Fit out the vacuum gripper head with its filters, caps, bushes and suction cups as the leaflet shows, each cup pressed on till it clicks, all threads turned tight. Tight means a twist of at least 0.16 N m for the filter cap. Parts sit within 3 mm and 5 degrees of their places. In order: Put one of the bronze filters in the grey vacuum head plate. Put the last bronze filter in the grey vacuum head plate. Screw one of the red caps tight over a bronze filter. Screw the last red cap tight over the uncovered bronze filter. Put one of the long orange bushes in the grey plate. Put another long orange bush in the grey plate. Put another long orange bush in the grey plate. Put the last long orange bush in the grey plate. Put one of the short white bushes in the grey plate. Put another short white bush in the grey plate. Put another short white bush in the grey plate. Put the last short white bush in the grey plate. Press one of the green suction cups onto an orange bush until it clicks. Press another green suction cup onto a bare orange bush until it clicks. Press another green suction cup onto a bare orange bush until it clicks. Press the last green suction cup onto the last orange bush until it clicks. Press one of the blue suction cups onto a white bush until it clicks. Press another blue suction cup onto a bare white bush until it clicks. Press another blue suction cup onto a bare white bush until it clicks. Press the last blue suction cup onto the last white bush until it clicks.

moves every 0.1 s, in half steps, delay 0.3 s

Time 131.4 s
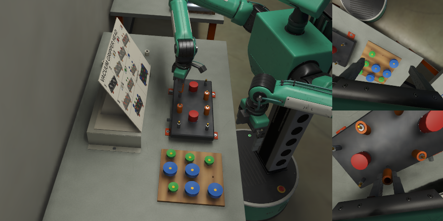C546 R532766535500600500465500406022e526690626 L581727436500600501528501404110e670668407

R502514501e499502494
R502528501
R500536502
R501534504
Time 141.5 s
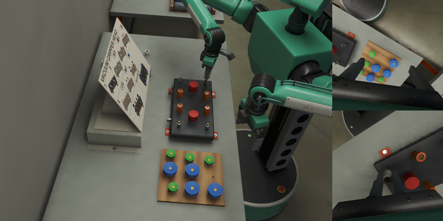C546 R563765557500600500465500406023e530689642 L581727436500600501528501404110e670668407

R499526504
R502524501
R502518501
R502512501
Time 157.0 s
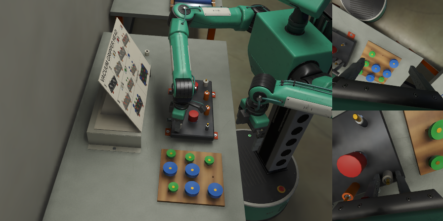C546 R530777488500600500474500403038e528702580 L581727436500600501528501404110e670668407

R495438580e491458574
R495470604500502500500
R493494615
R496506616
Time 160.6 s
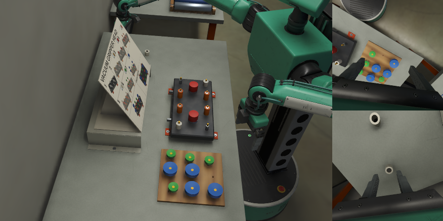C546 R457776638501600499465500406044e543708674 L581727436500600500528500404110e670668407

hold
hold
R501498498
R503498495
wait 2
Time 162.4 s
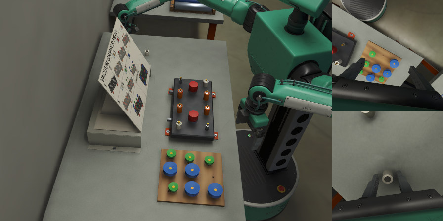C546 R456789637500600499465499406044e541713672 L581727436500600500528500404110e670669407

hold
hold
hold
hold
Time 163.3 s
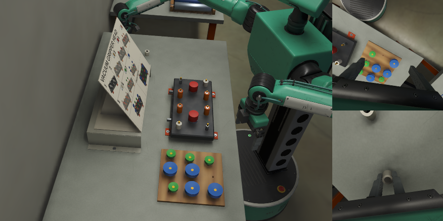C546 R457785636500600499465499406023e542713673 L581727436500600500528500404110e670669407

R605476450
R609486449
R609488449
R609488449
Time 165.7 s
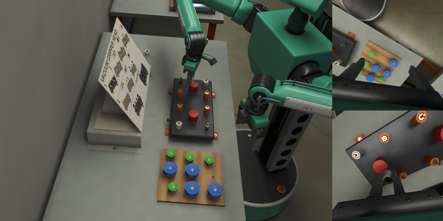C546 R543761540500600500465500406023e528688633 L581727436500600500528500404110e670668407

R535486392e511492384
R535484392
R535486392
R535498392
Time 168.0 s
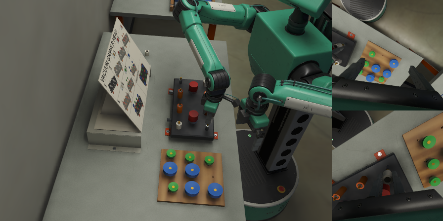C546 R560765487500600500465500406023e533689574 L581727436500600501528501404110e670668407

R500524502
R503522503
R503514503
R500510502
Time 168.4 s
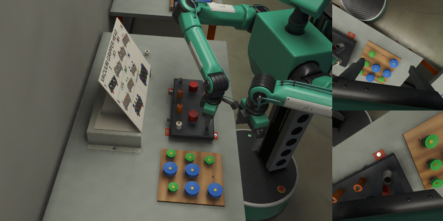C546 R560768487500600500465500406023e533691574 L581727436500600501528501404110e670668407

R500508502
hold
hold
hold
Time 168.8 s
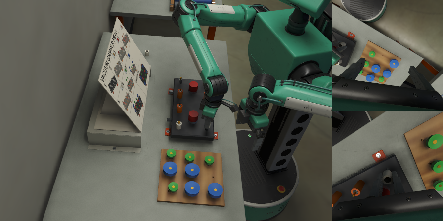C546 R560772487500600500465500406023e533693573 L581727436500600501528501404110e670668407

hold
R500506502
R500514502
R503520503
R501518504
R501514504
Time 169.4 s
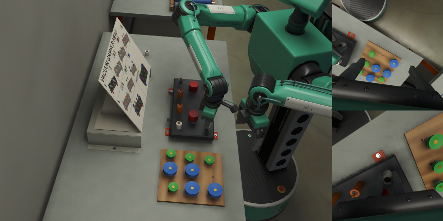C546 R560773487500600500465500406023e533694573 L581727436500600501528501404110e670668407

R500510502500500500515
hold
hold
hold
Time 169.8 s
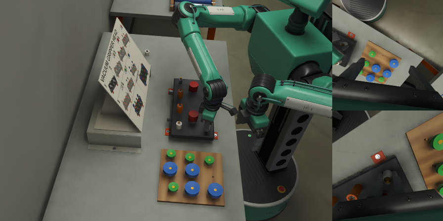C546 R560777487500600500465500406023e532696573 L581727436500600501528501404110e670668407

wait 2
R501462504
R500424508500500500506
R490404525
R479410548
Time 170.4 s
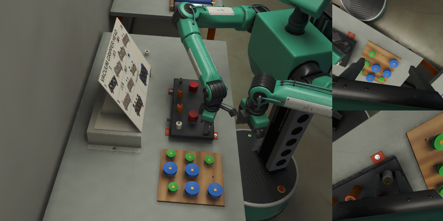C546 R560777487500600500465500406038e532696572 L581727436500600501528501404110e670668407

R465440576
R456476597e476486596
R450500605e476496605
R448508606e481504606
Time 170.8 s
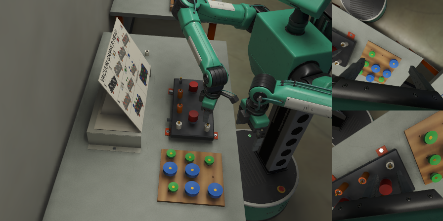C546 R557761491499600500465500406044e532688580 L581727436500600501528501404110e670668407

R450512607e485510609
R452510607e490512612
R450510607e496514610
R450512607e502516611
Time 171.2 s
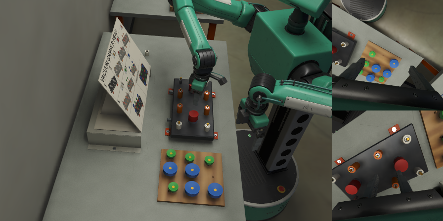C546 R547759512500600500465499406044e527686602 L581727436500600501528501404110e670668407

R450512607e510518609
R450510607e516520607
R450510607e521520604
R450510607e527522601
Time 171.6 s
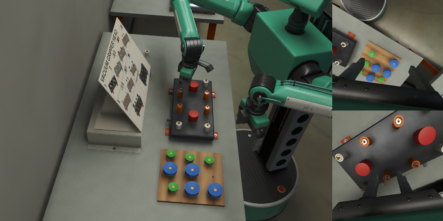C546 R536761534499600499465499406044e527688626 L581727436500600501528501404110e670668407

R450510607e532524597
R448510607e537524592
R450510607e540524587
R450510607e542524580
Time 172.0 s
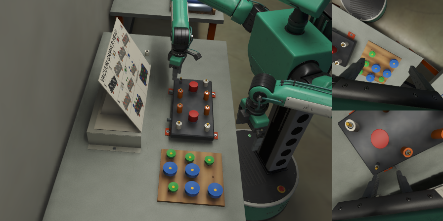C546 R526764556500600500465499406044e531693648 L581727436500600501528501404110e670669407

R450510605e543524574
R450512605e543524566
R450512605
R450510605502500500500
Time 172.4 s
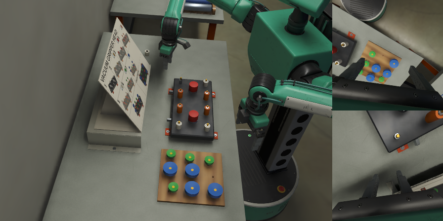C546 R515766578499600499465499406044e540698667 L581727436500600501528501404110e670669407

R450510607
R452510605
R450512605e536518537
R453516600e529512528
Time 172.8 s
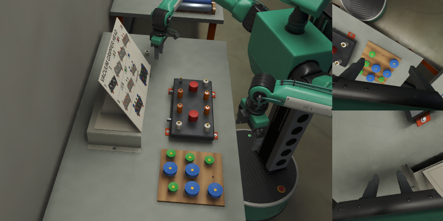C546 R504768600500600500465500406044e550703681 L581727436500600501528501404110e670668407

R463526577e516510515
R477532549
R489522523
hold
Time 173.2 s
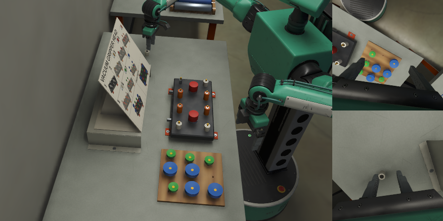C546 R493771621500600500465500406044e558707689 L581727436500600500528501404110e670668407

R502498500
hold
hold
hold
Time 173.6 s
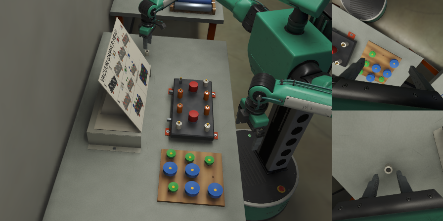C546 R490776628500600500465500406044e559709690 L581727436500600500528500404110e670668407

R501498498
hold
R503498497
hold
hold
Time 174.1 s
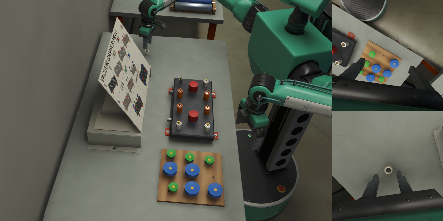C546 R490776628500600500465500406044e559709690 L581727436500600500528500404110e670668407

hold
R499510502
R497524503
R499542502
R500552500
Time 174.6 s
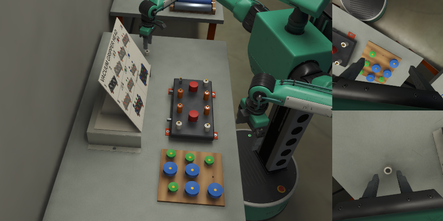C546 R490776627500600500465500406044e559709690 L581727436500600500528500404110e670668407

R502550500
R502536501
R502518501
hold
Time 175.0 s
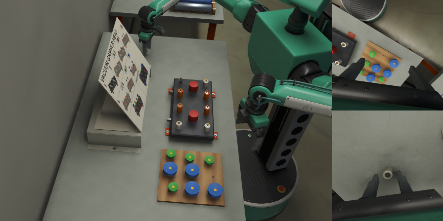C546 R489786628500600500465500406044e558711689 L581727436500600500528500404110e670668407

hold
R502498500500500500470
hold
hold
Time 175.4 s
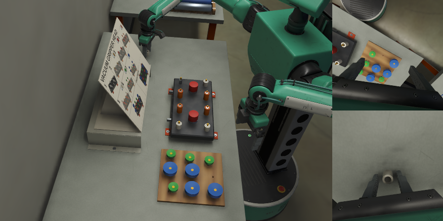C546 R489789628500600500465500406044e557712689 L581727436500600500528500404110e670668407

hold
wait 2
R508470492
R517442477
R533438451e497476495
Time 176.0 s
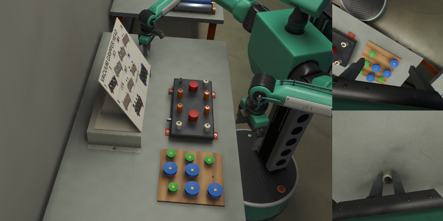C546 R489789628500600500465500406023e557712689 L581727436500600500528500404110e670668407

R548452428e486474485
R556462416
R557468412
R557472412
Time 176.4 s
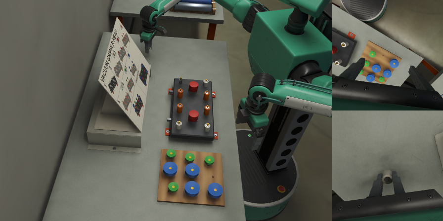C546 R492781623499600500465500406023e557710689 L581727437500600500528500404110e670669407

R557472414
R557472414e465476459
R559470413e464470455
R559470413e463468449
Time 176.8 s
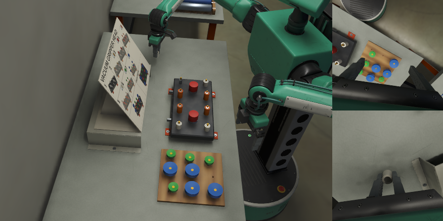C546 R505774603500600501465501406023e551705682 L581727436500600500528500404110e670668407

R559472411
R557472412
R557472414498500500500
R557474414e463470427
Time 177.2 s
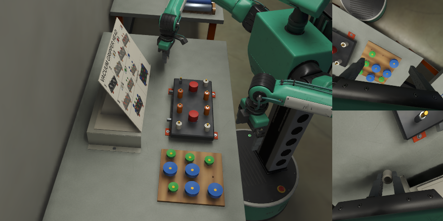C546 R516769587500600501465501406023e545700675 L581727436500600500528500404110e670668407

R556478418e467470424
R542496436e472484437
R527514460e479502458
R514516482e488506478
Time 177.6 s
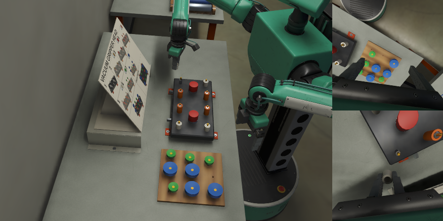C546 R527763568499600500465500406023e537694660 L581727436500600500528500404110e670668407

Re496502493
hold
hold
hold
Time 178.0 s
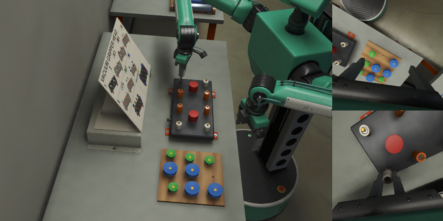C546 R534765558500600500465500406023e532693650 L581727436500600501528501404110e670668407

hold
hold
R501498504
hold
hold
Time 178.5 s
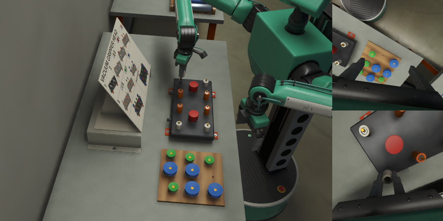C546 R534765558500600500465500406023e532692650 L581727436500600501528501404110e670668407

hold
R496508501
R494518501
R496524501
R499524502
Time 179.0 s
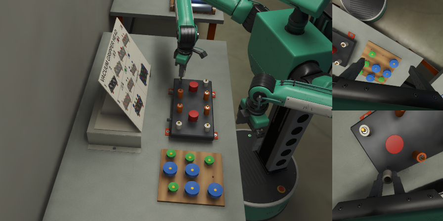C546 R534765559500600500465500406023e532692651 L581727436500600501528501404110e670668407

R500520502
R502514501
R502510501
R500508502
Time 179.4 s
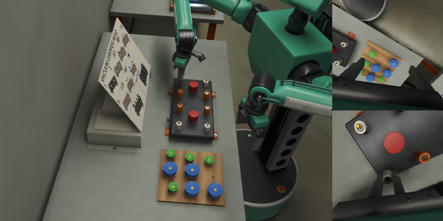C546 R533770558500600500465500406023e531695650 L581727436500600501528501404110e670668407

R500504502
hold
hold
R502506501
